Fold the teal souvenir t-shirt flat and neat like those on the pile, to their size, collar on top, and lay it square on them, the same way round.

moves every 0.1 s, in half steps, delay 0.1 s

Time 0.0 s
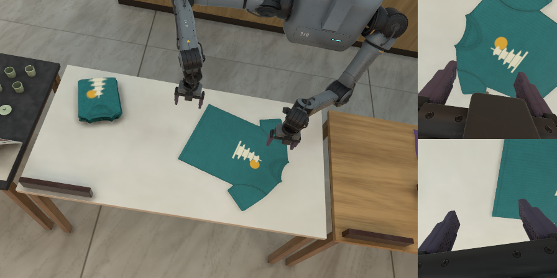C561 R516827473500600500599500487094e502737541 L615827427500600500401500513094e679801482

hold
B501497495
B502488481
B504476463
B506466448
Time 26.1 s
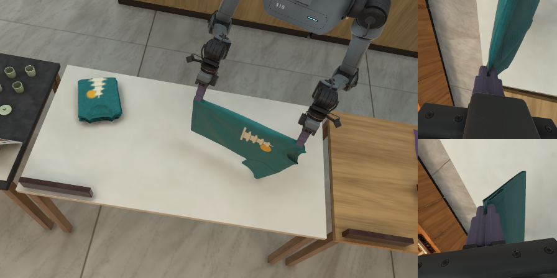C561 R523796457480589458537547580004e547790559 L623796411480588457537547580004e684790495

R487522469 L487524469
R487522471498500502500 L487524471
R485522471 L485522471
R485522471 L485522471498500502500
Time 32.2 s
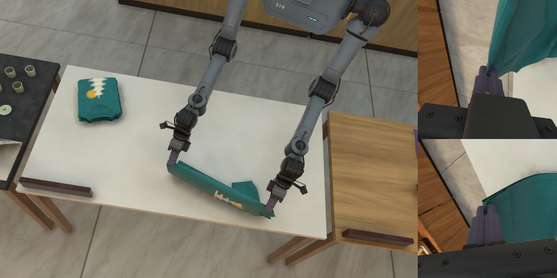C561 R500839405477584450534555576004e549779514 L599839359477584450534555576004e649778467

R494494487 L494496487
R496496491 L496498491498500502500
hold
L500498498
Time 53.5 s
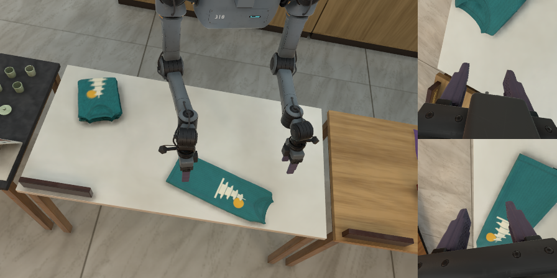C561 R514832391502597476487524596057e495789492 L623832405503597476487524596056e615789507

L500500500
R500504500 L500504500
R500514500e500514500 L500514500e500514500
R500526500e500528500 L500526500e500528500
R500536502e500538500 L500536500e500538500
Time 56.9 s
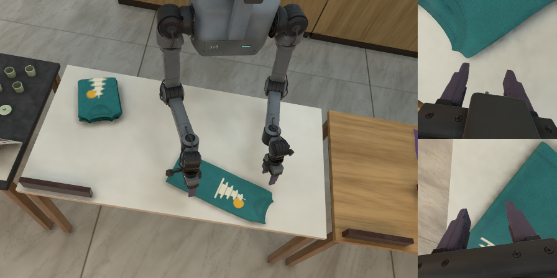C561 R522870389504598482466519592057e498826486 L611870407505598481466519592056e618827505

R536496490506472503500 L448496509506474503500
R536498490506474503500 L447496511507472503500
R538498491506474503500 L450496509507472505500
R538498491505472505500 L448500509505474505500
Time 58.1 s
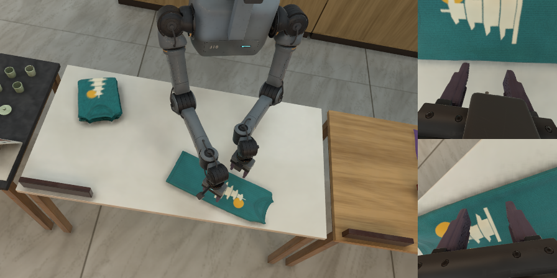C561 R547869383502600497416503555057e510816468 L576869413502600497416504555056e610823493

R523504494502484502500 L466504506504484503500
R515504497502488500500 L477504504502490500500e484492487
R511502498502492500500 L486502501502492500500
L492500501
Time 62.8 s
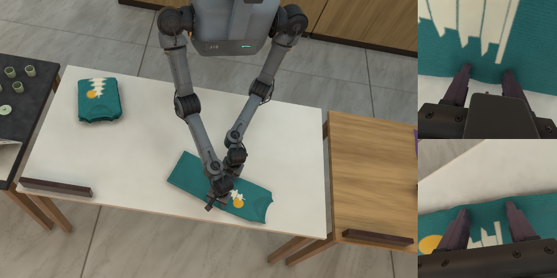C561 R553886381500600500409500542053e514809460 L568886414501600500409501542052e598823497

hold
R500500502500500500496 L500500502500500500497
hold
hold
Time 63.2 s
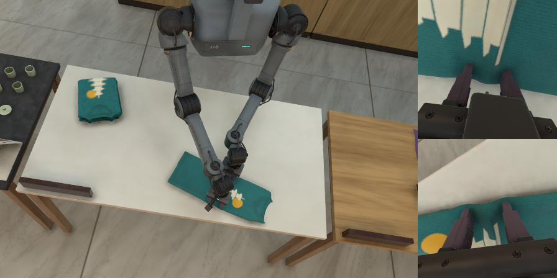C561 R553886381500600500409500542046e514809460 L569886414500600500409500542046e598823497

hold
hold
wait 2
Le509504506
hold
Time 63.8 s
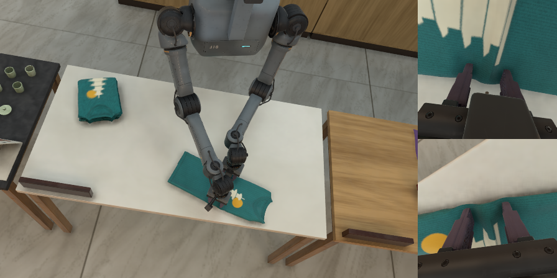C561 R553886381500600499409500542046e514810460 L568886415500600500409500542046e598823497

Le513504506
hold
Le509504504
hold
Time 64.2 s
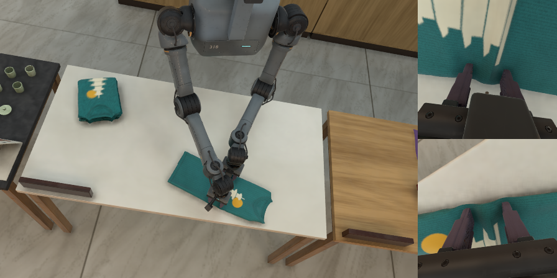C561 R553886381500600500409500542046e514809460 L569886415501600500409501542046e601824498

hold
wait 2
R500504500 L500504500
R500506500 L500506500
hold
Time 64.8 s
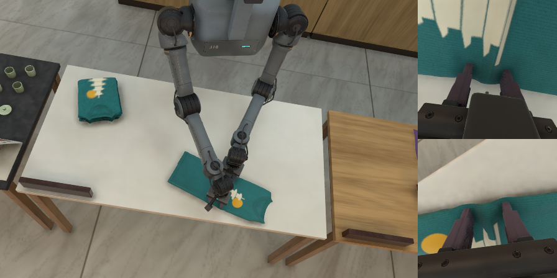C561 R553886381500600500409500542046e514809460 L569887415500600500409500542046e602824499

hold
R500504502500500500495 L502504502500500500495
hold
hold
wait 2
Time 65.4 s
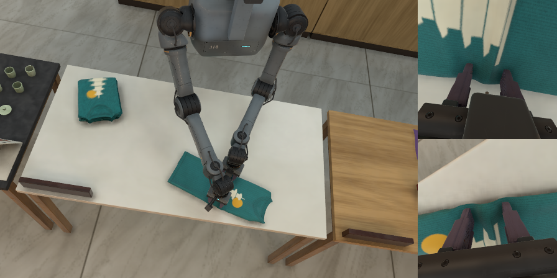C561 R553886381500600500409500542046e514809460 L569887415500600500409500542042e602824499

hold
R500506502500500500495 L500504502500500500495
hold
R500504502500500500497 L500506502500500500497
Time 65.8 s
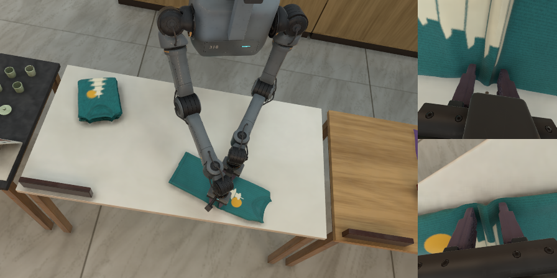C561 R553886381500600500409500542037e514809460 L569887415500600499409500542036e602824499

hold
hold
R500504502500500500497 L502504502502500500497
hold
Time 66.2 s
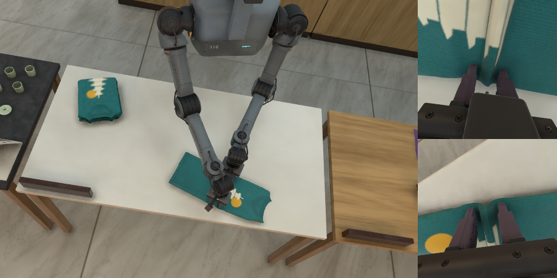C561 R553886381500600500409500542031e514809460 L569887415500600499409500542031e602824499

hold
hold
R499506504500500500495 L500506502500500500495
hold
R499504504500500500497
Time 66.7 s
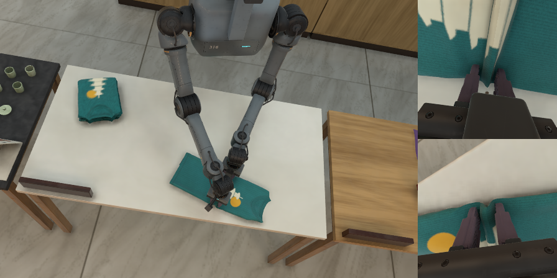C561 R553886381500600499409501542027e514809460 L569887414500600500409500542027e601824499

hold
R498506502500500500497 L500504502500500498494
hold
R499504504500500500497 L502506502500500500500
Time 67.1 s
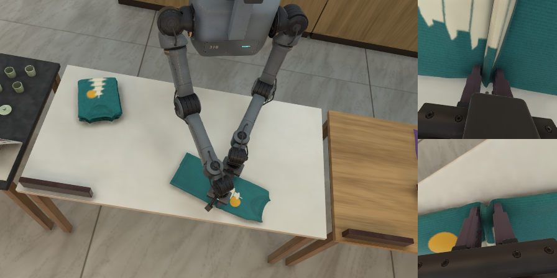C561 R553886381501600499409501541022e514809460 L568886415500600500409501542022e602824498

hold
R500506502502500500496 L502506502500500500495
hold
hold
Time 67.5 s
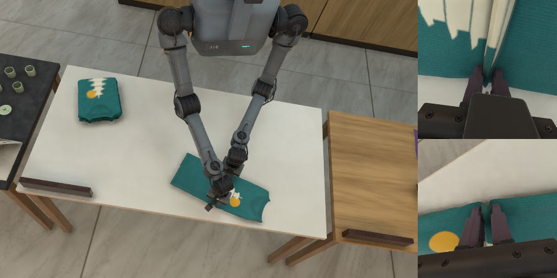C561 R553886381501600500409501541017e514809460 L569886414500600500409500542018e602824499

L502506502500500500497
R499504504500500502494 L502506502500500500494
hold
R497506504500500500500 L502506502502500500497
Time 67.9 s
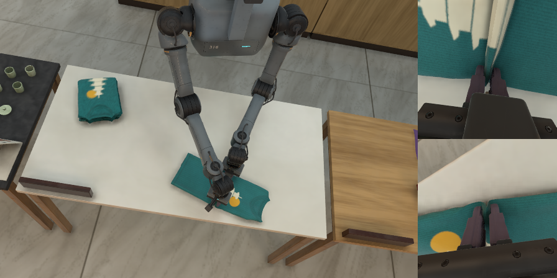C561 R553886381500600500409500541013e514809459 L569886414500600499409500542013e602824499

hold
R499506504500500500495 L499506504500500498497
hold
hold
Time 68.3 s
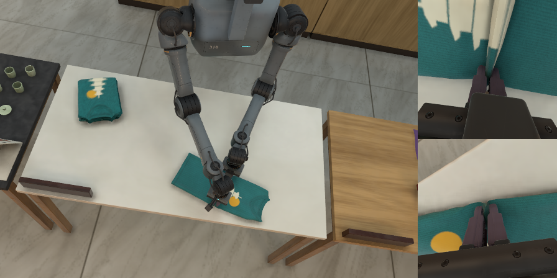C561 R553886381500600500409500541009e514809460 L569886414500600500409500542009e602824498

hold
R500506502500500500495
R500506502500500500495
hold
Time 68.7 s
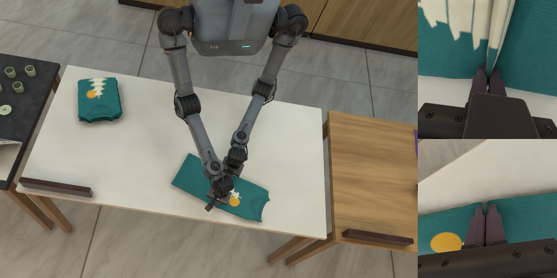C561 R553886381500600499409500541006e514809460 L569886414501600499409501542009e602824498

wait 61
L500500502
hold
hold
hold
hold
hold
hold
hold
L500500502500500500506
hold
hold
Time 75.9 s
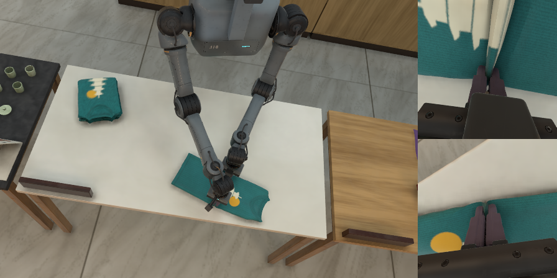C561 R553886381500600499409500541006e514809460 L568886414501600500409501542009e602824498

hold
hold
hold
L502502500500500500493
L502502500500500500493
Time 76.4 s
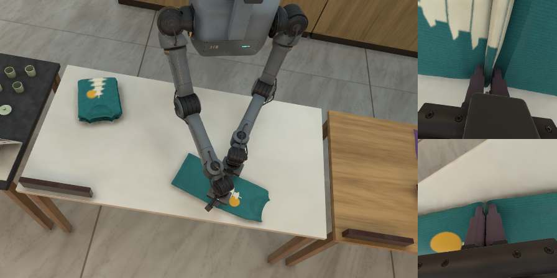C561 R553886381500600499409500541006e514809460 L568886414501600500409501542015e602824498

L500502502500500500493
L500502502500500500495
hold
hold
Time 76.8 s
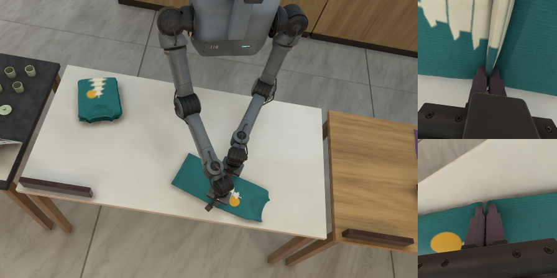C561 R553886381500600499409500541006e514809460 L568886414501600499409501542008e602824498

hold
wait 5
R499504504 L500500502
R499494504e500488500 L500490502e500488498
R500476502e500470498 L500472502e500470498
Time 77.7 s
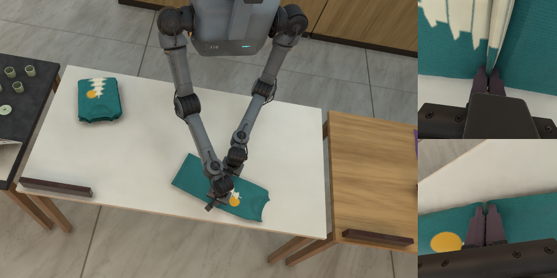C561 R553886381500600499409500541006e514809460 L568886415501600500409501542007e602824498

R500460498e500458500 L500458498e500458498
R500454498e500458500 L500456498e500456498
R500460500e500458498 L502462500e498458500
R500476500e500468498 L500474502e498470500
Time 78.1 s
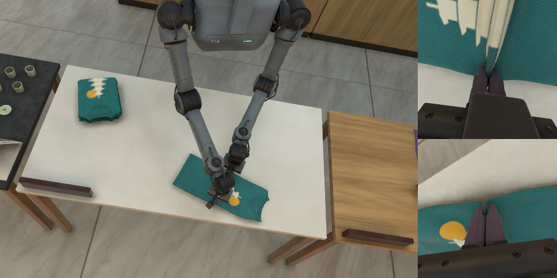C561 R553877381500600499409500541006e514802460 L569877414501600500409501542007e602817498

hold
hold
hold
R500498500
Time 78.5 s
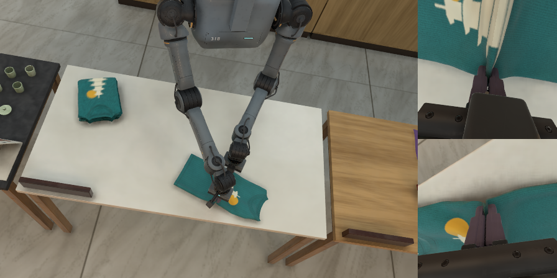C561 R553876381500600499409500541006e514798460 L568875415501600500409501542007e602813498

hold
hold
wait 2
Le509500498
hold
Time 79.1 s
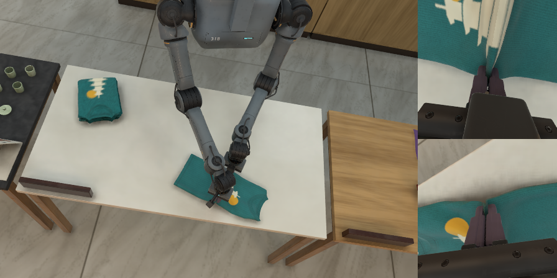C561 R553876381500600499409500541006e514798460 L568875415501600500409501542007e602813498

L502500498
Le506498491
hold
Le507496485
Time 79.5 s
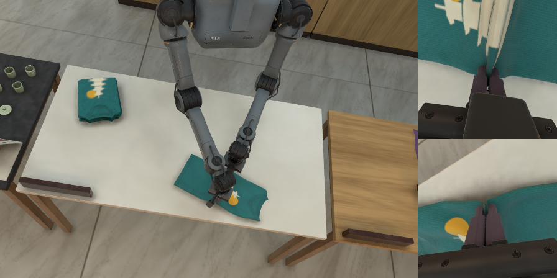C561 R553876381500600500409500541006e514798460 L568875415501600499409501542007e603813497

Le504492480
Le504492478
Le504492478
Le505490474
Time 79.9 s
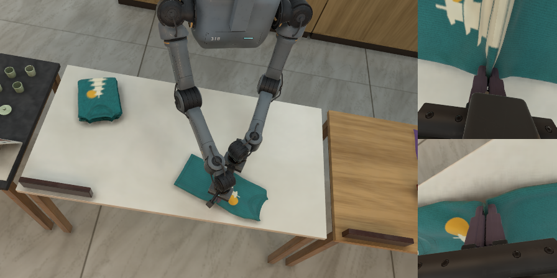C561 R553876381500600499409500541006e514798460 L568875415501600499409501542007e605811494

Le507486473
Le507486471
Le510484467
Le513482464
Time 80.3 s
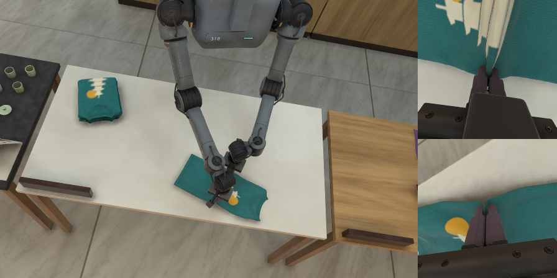C561 R553876381500600499409500541006e514798460 L568875415501600499409501542007e607809488

Le515478462
Le517476463
Le521474461
Le523472462
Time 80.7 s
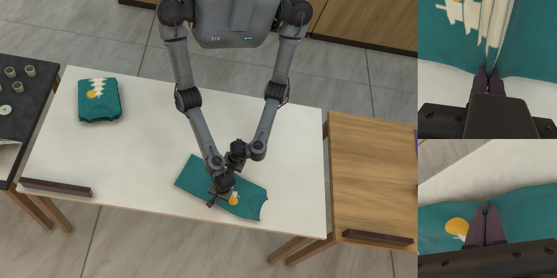C561 R553876381500600499409500541006e514798460 L568875415501600499409501542007e610804480

Le523472462
Le523470462
Le523468464
R500498500 Le520472469
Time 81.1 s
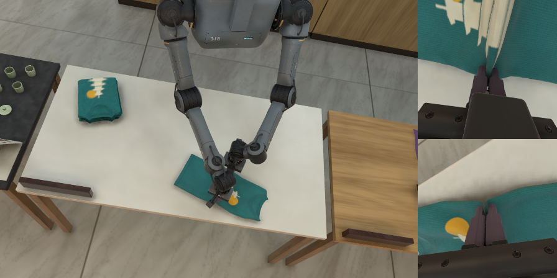C561 R553876381500600499409500541006e514798460 L568875415501600499409501542007e616798472

R498494498 L500496498
R498488498 L500492498500500502500e510492492
R500484500498502502500 L498488498498500502500
R500482500496502501500 L500482498496500501500
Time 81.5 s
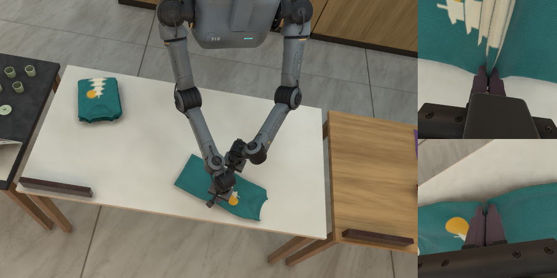C561 R553874381500600499409500541006e514798460 L569874414500600499409501542007e619794468

R500478500496500501500 L500476500494500501500
R498470498494500501500 L500472500492500501500
R500466498494500501500 L498466498492500499500e522486490
R500464502494500501500 L498462498490500498500e532462471
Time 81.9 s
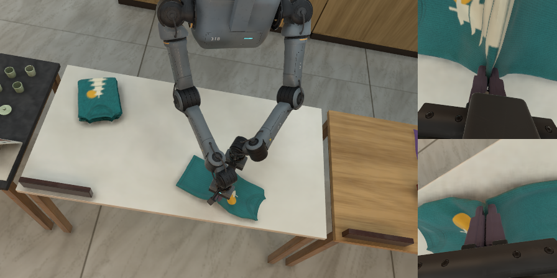C561 R553869380499600495409501542006e512801463 L569869414500600494409502542007e622795468

R500460498492500501500 L501460496490500498500e537454466
R500460498494500501500 L502460500492500501500e532456469
R500462500494500501500 L500460502494500501500e527460473
R500460498494500501500 L500460498492502499500e523458474
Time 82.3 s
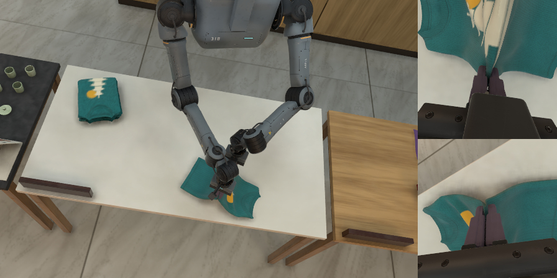C561 R553860381499600490409503542006e510803465 L568860414500599487409506541007e629786462

R498460500494502501500 L500460498492502499500e520460477
R498460498494502501500 L500460500492500501500e520462481
R500462500494500501500 L500460500493500503500e519466483
R500460498494500501500 L502460500493500503500e519466485
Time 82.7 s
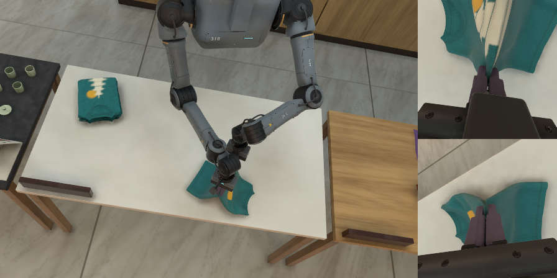C561 R553851380498599485409505542006e509804467 L568852414500598480409509541007e634777457

R500460498494500501500 L500460500493502503500e517468487
R500460498492500499500 L498460498493502503500e516466489
R500460500494500499500 L500460498493500503500e515462486
R500460500494500501500 L500458500493500503500e515460486
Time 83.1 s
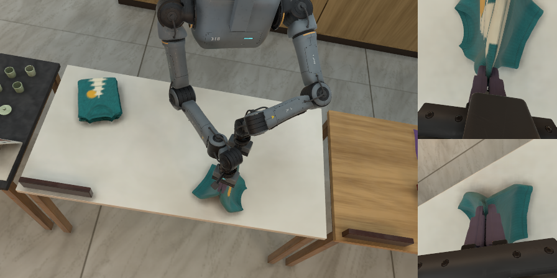C561 R553842380499598480409507542006e508805467 L569843414498597475410509542007e638770454

R500460498494500501500 L500460500493500503500e515456486
R498460498494502501500 L498460498495500503500e513452486
R500460498494502501500 L498458498495502503500e512452488
R500460500494500501500 L500458500493502503500e512454490
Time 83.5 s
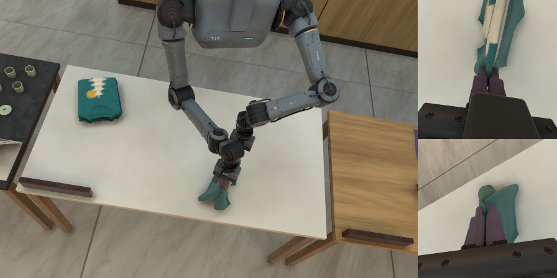C561 R553834380498597475410509542006e507805467 L568834413496595471409509541007e641760451

R500462500494500501500 L502462500493500503500e512448490
R500464498494500501500 L500464500493500503500e510452492
R500466498494500499500 L500466500e505464495
R500472500496502499500 L500472500496500501500e503470496
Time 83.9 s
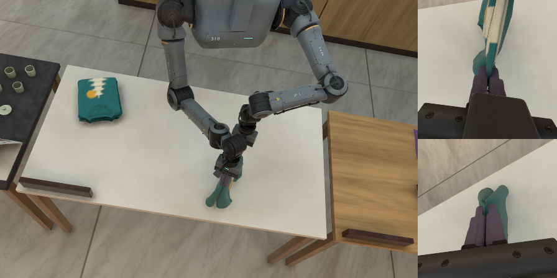C561 R553825380498595470410511541006e506804466 L568825413493594466409509541007e644750449

R498480500 L498478500496500501500e507468495
R500482498498500500500 L500482500498500502500e507472497
R500486500 L500486500498500502500e504478499
R500492500498500502500 L500490500e504480499
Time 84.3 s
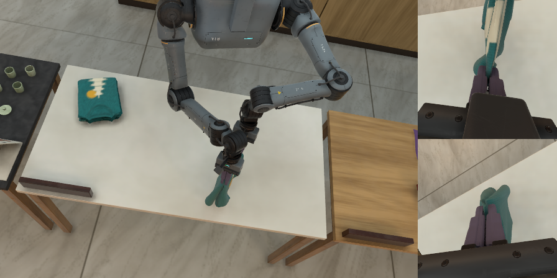C561 R553820380498595468410512542006e506804465 L568820413492593464409509541007e645743448

hold
hold
hold
hold
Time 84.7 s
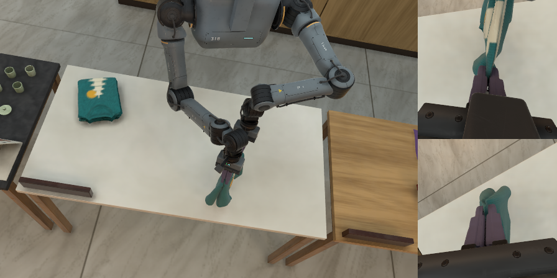C561 R553819380497595467410512542006e506804465 L568819413492592463409509541007e645741448

hold
hold
hold
hold
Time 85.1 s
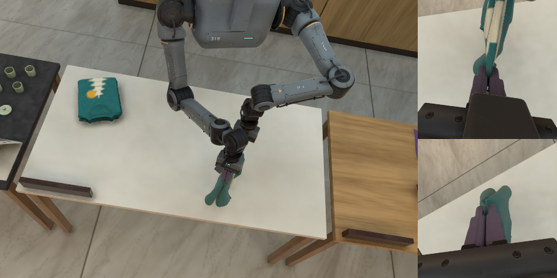C561 R553819380497595467410512542006e506804465 L568819413492592463409509541007e645741448

hold
hold
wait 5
R501500496 L501498496
R500498490500500498500 L499498492502500500500e498486498
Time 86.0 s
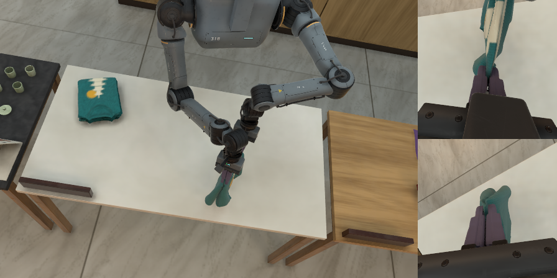C561 R553819380497595467410512542006e506804465 L568819413492592463409509541007e645741448

R499496484 L501498486e496478497
R500496480500500498500 L502496480504502499500e493478497
R500496476502500498500 L500496476506502499500e493484497
R502496470502500498500 L500494469506500501500
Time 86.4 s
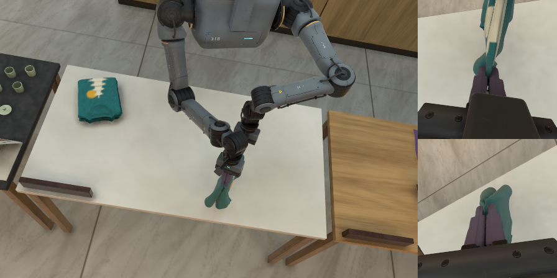C561 R553818377498595468410513542006e507803463 L569819410492593465410508542007e644737448

R500494465503500496500 L502494468506500499500
R500494465503502496500 L502494466506500499500
R500494465503502496500 L500494465506500499500
R500494465503500496500 L500494465506500499500
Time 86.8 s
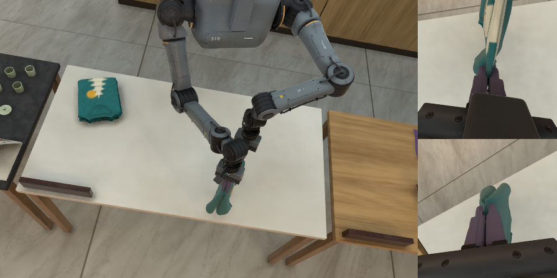C561 R553817370500596471410513542006e510798459 L569817403492595470410506542007e642736447

R500494465503500496500 L500492465506502501500
R500494465504500499500 L503494464508502501500
R500494465504500499500 L503494464508500499500
R501492464503500496500 L500494465506500499500
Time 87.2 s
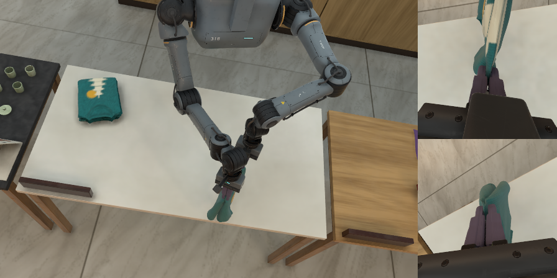C561 R553816362502597474411514543006e513792453 L569816396492597475410503544007e638735446

R500494465503500496500 L502494466506500499500
R500494465503500496500 L502494466506500499500
R501494464503500496500 L502494466506502499500
R500494465503500496500 L500494465506502499500e465478493
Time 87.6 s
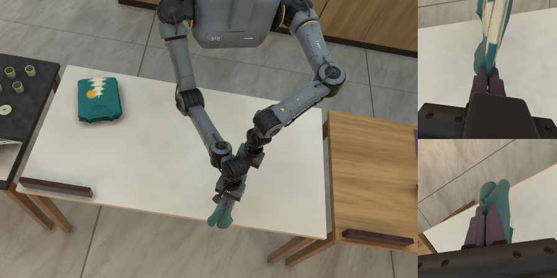C561 R553815355504597476411514543006e515785447 L569815389492598480410502544007e632734444

R502494468503500496500 L500494467506500499500e458470494
R500494469 L502492468506500501500
R499494471502502498500 L501496472506500501500
R500496478 L502498478504500499500e470492496
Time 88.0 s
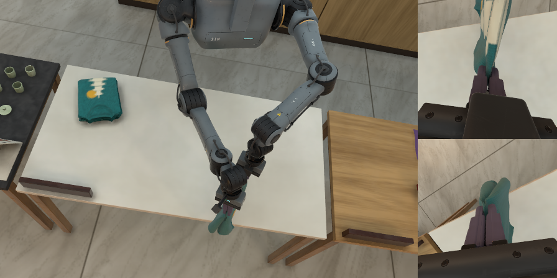C561 R553814347507598479411515543006e517776441 L570814380492599486410499544007e624730443

R501496484500500498500 L501498486e476484500
R500498490 L500498490502500500500
L501498496
R500498498500500500500
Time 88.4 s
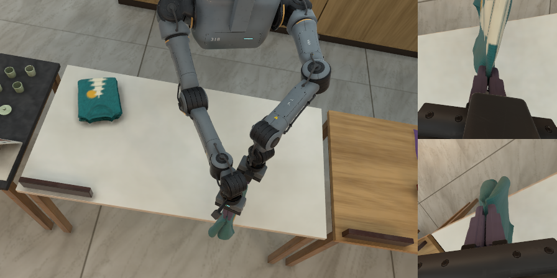C561 R553813343508598480412516544006e517770438 L570813377492599488410498544007e618728443

R500500500
hold
hold
hold
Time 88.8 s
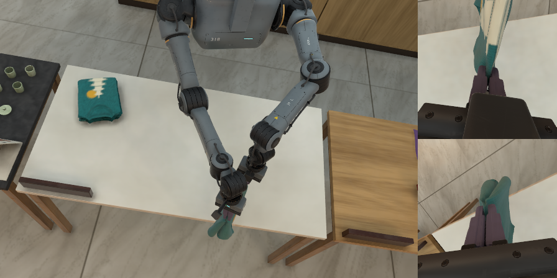C561 R553813343508598480412516544006e517770438 L570813377492599489410498544007e618728443

hold
hold
B499499498
B496498491
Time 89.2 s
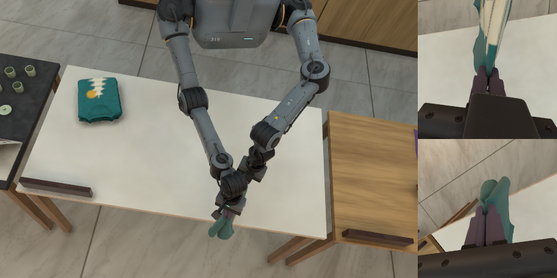C561 R553813343507598480412516544006e517770438 L570813377492599489410498544007e618728443

B493496480
B489494469
B485492460
B481490452
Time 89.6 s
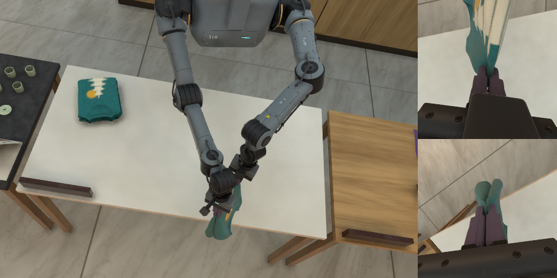C561 R541813346506598480414516549006e510770443 L559813378492599489413498549007e611728442

B478489444
B475488437
B473487431
B471486427
